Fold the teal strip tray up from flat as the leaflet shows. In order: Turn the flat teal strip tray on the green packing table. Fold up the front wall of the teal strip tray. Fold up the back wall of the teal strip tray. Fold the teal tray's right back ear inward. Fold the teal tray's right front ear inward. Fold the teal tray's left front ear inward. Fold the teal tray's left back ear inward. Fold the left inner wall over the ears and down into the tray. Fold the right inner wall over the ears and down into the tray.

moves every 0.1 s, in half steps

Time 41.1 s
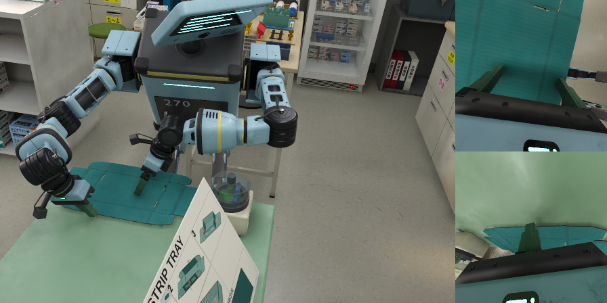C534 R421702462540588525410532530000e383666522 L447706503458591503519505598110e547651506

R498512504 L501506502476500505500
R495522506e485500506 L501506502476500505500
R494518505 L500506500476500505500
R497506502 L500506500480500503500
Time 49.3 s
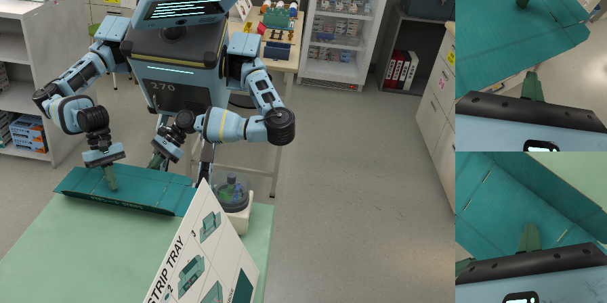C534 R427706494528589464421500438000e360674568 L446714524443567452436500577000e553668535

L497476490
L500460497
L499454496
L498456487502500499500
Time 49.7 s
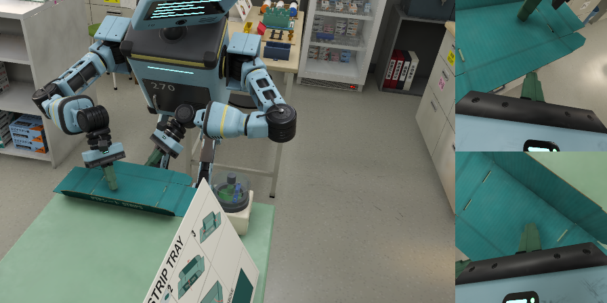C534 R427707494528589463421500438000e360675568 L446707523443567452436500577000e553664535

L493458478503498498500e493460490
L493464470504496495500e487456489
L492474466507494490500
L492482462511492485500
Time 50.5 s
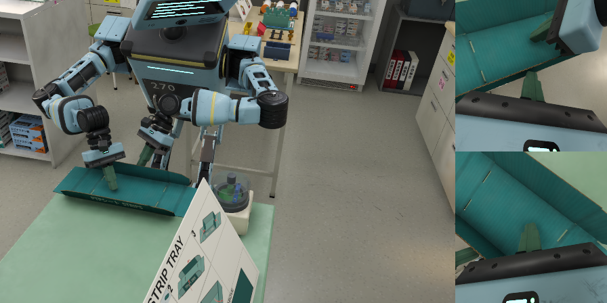C534 R427707494528589463421500438000e360675569 L443698511459581459429500570000e543650530

L493514473510494490500
L495514479508494491500
L497514485506496495500
L500510490
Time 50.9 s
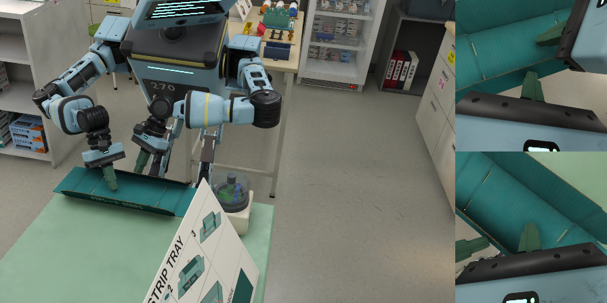C534 R427707494528589463421500438000e360675569 L442700507466586462426500567000e538650529

L510502507500506503500
L526494525495514506500
L546488538491522514500e584500520
L561488542489528518500
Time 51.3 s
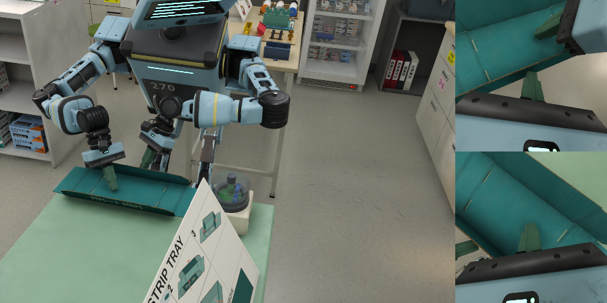C534 R427707494528589463421500438000e360675569 L446700510460584463431499572000e548651532

L570496535487530519500
L575508522489532518500
L579516509489532518500
L575518497489530518500e602506574
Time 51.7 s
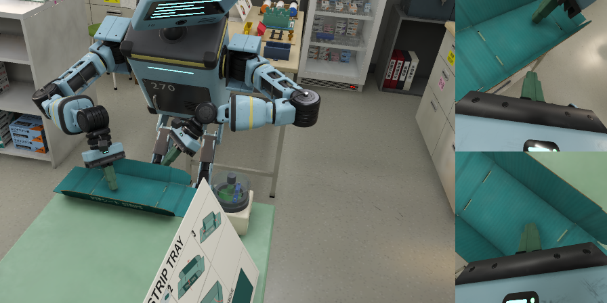C534 R427707494528589463421500438000e360675569 L464700517439572467452499588000e574655544

L564516485492520513500
L547512476496510508500
L531504465498504501500
L520494456502502496500
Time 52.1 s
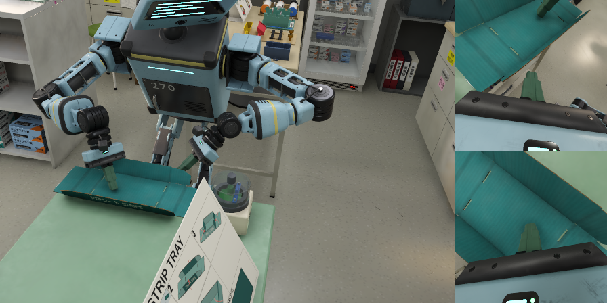C534 R427707494528589463421500438000e360675569 L475702512432567471461500592000e584654554

L504486452504500492500
L491484454505500489500
L480486460505500489500
L472488466505500489500
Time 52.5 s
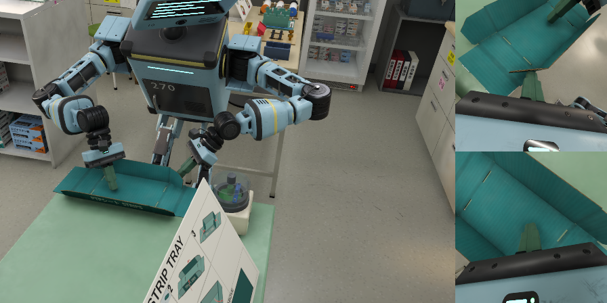C534 R427707494528589463421500438000e360675569 L474699503436572473461500592000e579651548

L464494474503500490500e454484464
L458496484503500490500e448480463
L458502496505498489500
L459506505505498489500
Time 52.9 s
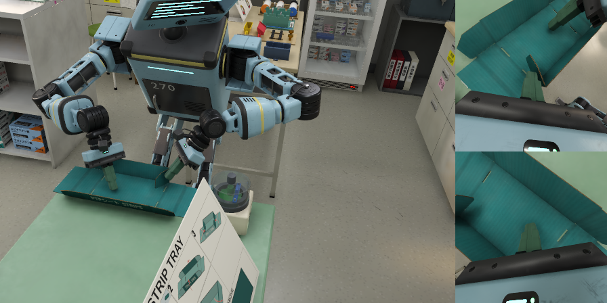C534 R427707494528589463421500438000e360675568 L466698500442578476461500592000e569648541

L465508510503500490500
L472510513502500493500
L478510511501500494500
L486510508502500496500
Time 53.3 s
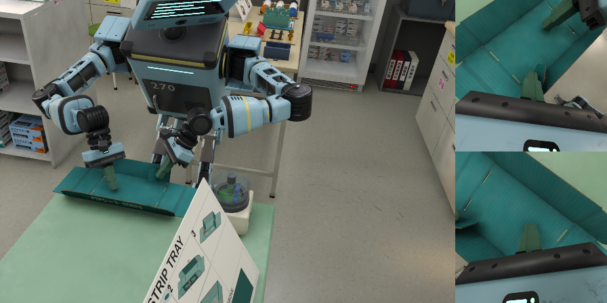C534 R427707494528589463421500438000e360675568 L459700502446581477461500592000e562647537

L490508507
L495506506
hold
hold
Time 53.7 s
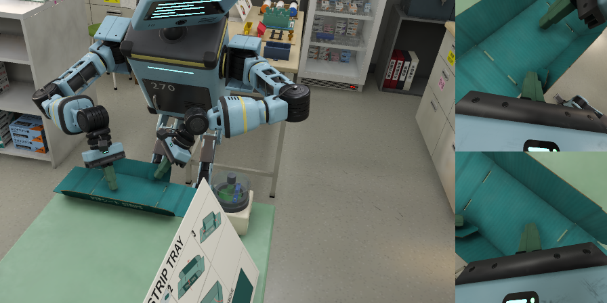C534 R427707494528589463421500438000e360675568 L458701504447582477461500592000e561647537

hold
hold
hold
L498502497
hold
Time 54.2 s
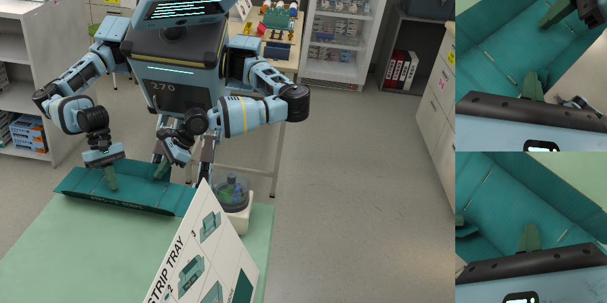C534 R427707494528589463421500438000e360675568 L458701504447582477461500592000e561647536

hold
hold
L499480496
L499456488499502498500
L497436475495506489500
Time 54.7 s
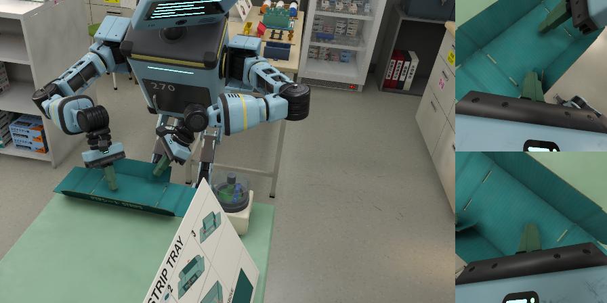C534 R427707494528589463421500438000e360675568 L458696503447582477461500592000e561645536

L497432462491510477500
Re500504503 L498450437489512471500e447450485
L503482416487514469500e441466484
L507500405486514468500
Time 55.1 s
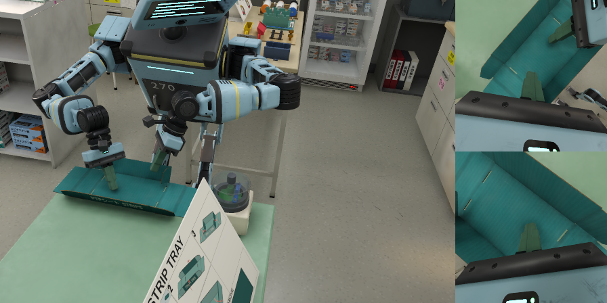C534 R427707494528589463421500438000e360674569 L457686493459588475469512594000e550636533

L506504404485514469500
L506506404485514469500
L505506402484514467500
L505508402484514467500
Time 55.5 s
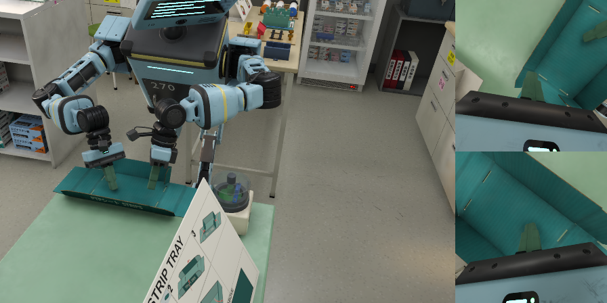C534 R427707494528589463421500438000e360674569 L459686470480593469486529595000e534635530

L506516406485514469500
L506542431488512474500
L505568459490510480500
L504576482
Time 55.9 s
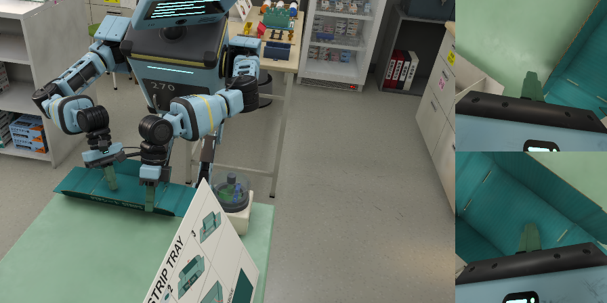C534 R427707494528589463421500438000e360674569 L460695456495592462502538593000e520640529

L506562498
L526530508
L547502517
L551486532e572468504
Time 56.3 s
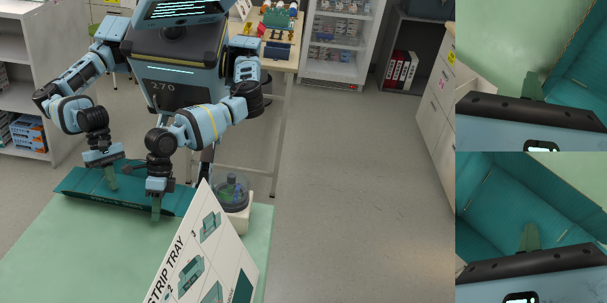C534 R427707494528589463421500438000e360674569 L464702457496592461503539592000e526642529

L540486548501498502500e566470506
L513488562509492508500
L489492565516484518500
L472494550514484519500
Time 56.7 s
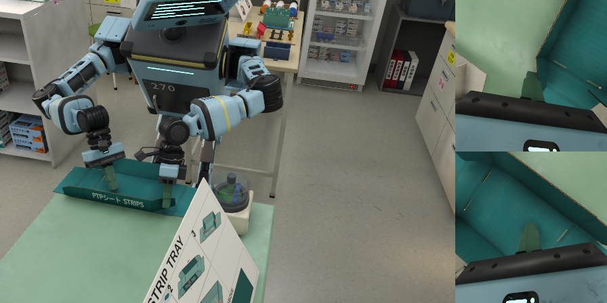C534 R427707494528589463421500438000e360675568 L470699468493593464497536593000e538637530

L470498530512486516500
L470500520511488515500
L470500517509488516500
L462502513511486519500
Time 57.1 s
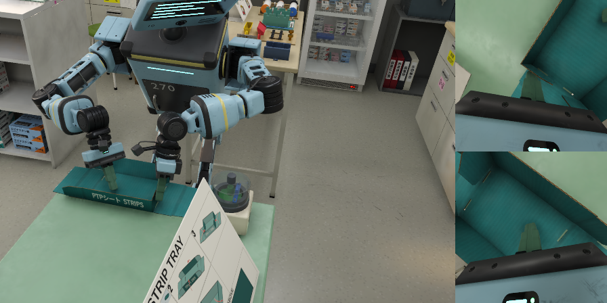C534 R427707494528589463421500438000e360675568 L463698475483594471481526595000e538639530

L458506506514482522500
L458508501515482521500
L468510496514484519500
L475512493510488517500
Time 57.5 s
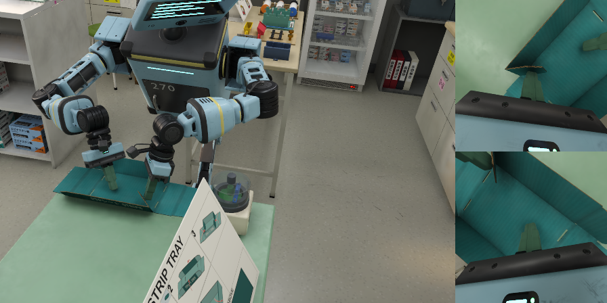C534 R427707494528589463421500438000e360675568 L454699476472593478466512593000e535643529

L481510491507490512500
L487508492504492509500
L492502493505496506500
L502480499502498503500
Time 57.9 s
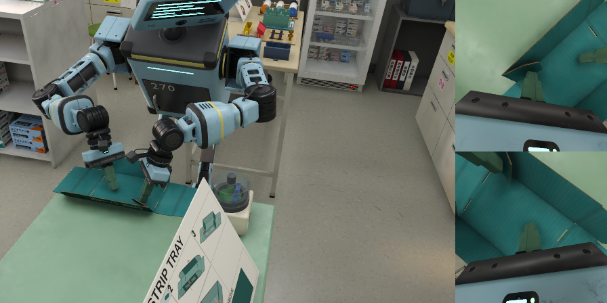C534 R427707494528589463421500438000e360675568 L452701475466592479460506592000e534645529

L506454505
L506434508
R500514500 L501432512
R500498500 L493458515e504470505
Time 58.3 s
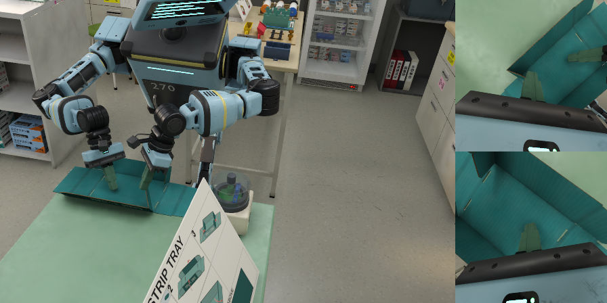C534 R427707494528589463421500438000e360675568 L452688477466592480460505591000e536639530

R496476501 L489490518503498500500
R476442498500502500500 L479508528
R453424497499502498500 L473516537501496502500
R441422487499504498500 L470524537502494503500
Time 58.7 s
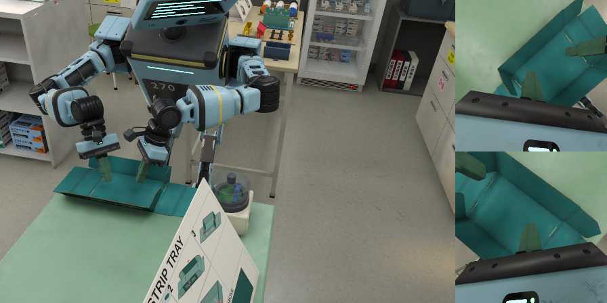C534 R422696494528589464421500439000e357669568 L448688482465592480458504591000e536637530

R440434472499506498500 L473536527
R444460444497506500500 L479548515504496502500
R449486423497504500500 L485552506504496502500
R453502413498506497500 L487554502501496502500
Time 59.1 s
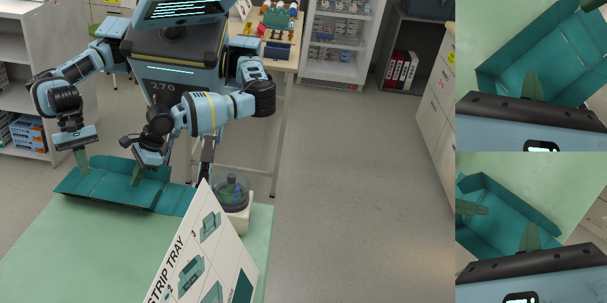C534 R409687483528588461419500442000e357663567 L443697487465592481455501589000e533642529

R454514414496506498500 L487550502501496502500
R467546438497506500500 L491538502
R481574467497504500500 L497524500501498502500
R493580488 L500516500
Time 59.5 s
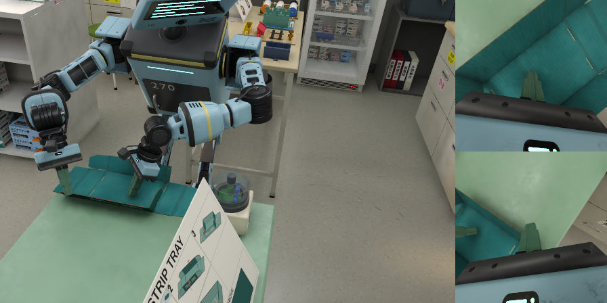C534 R402696470528587459416501445000e364664563 L442705487464591481453500588000e531646529

R497564500 L500510500
R501538502 L500512500
L500514500
R501506502
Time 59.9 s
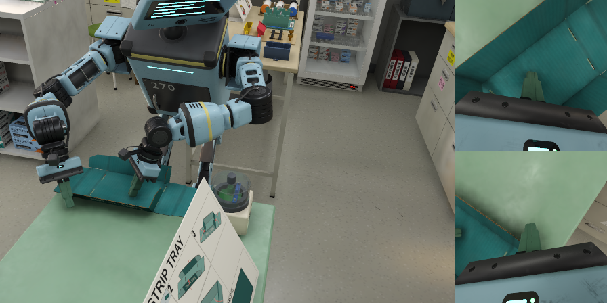C534 R402704470527587458416500445000e364668564 L442706487464591481453500588000e532647529

hold
hold
hold
R480498520500500500500
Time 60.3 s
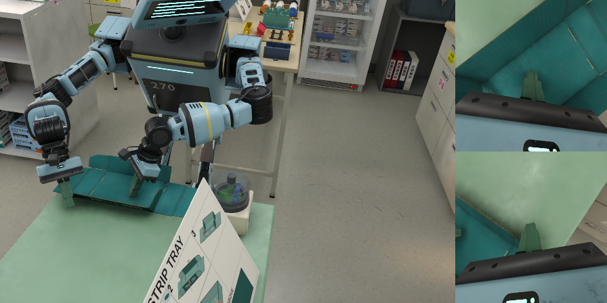C534 R402704470528587458416500445000e363668565 L442706487464591481453500588000e532647529

R462490540500498500500
R471484559499496498500
R496480565498494497500 L500514500
R524482559499494498500
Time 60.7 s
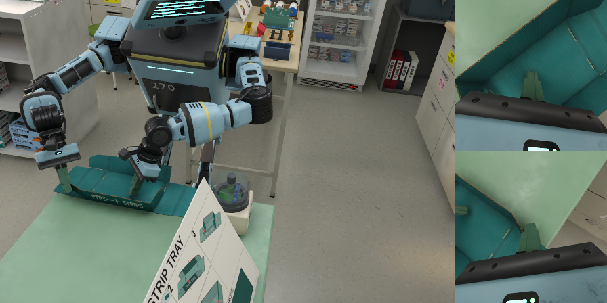C534 R398701482529586458418500443000e352670573 L442706487464591481453500588000e532647529

R543484545499494498500
R552490527499494498500
R553496511499494498500
R553502498499494498500
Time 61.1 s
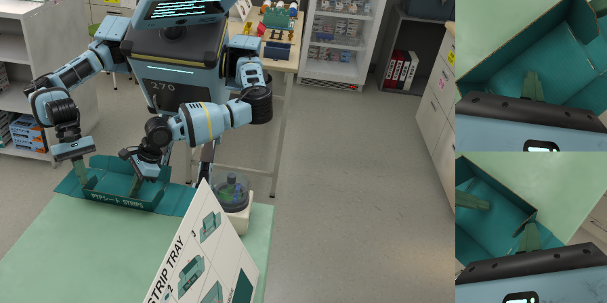C534 R408698488531585458420500440000e351671574 L442706487464591480453500588000e532647529

R549506489498494497500
R537510483499494498500
R526514481499496498500
R518512484499496498500
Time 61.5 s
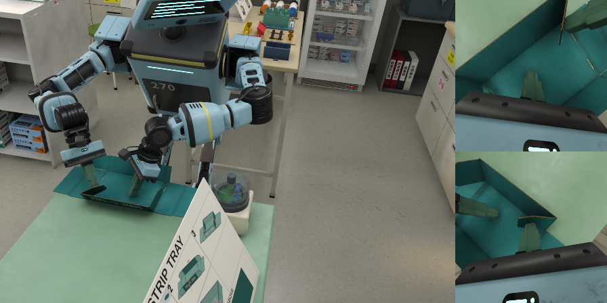C534 R416700485534584458423500437000e356672570 L442706487464591481453500588000e532647529

R513512488
R507510490
R504504492
R503480498
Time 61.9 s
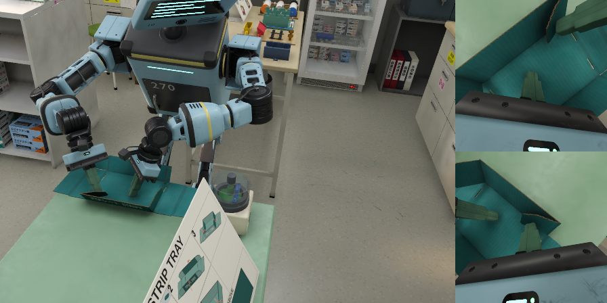C534 R418702484535584458423500436000e358673569 L442706487464591481453500588000e532647529

R502452509
R500430530495498496500
R498426551491498492500
R492454578490498490500
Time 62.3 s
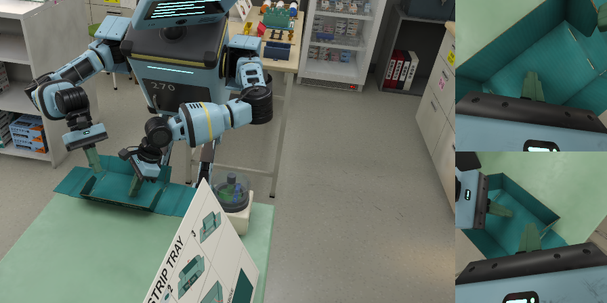C534 R418688490538581456424500435000e353669571 L442706487463591481453500588000e532647529

R489486597490496490500
R487500607489496488500
R486504609489496488500
R487506611490496490500
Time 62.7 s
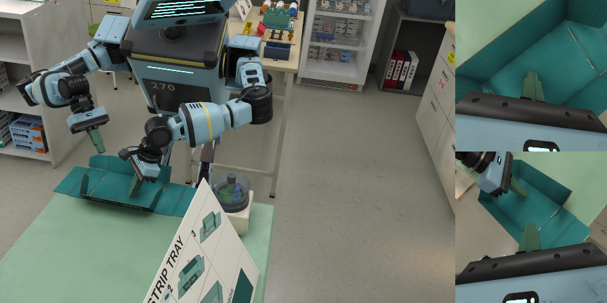C534 R416686513544574450425500434000e338674588 L442706487464591481453500588000e532647529

R490512604490496490500
R490544577491496492500e456516589
R492576546494496492500e471522576
R496582518496498495500e488526551 Le497498500
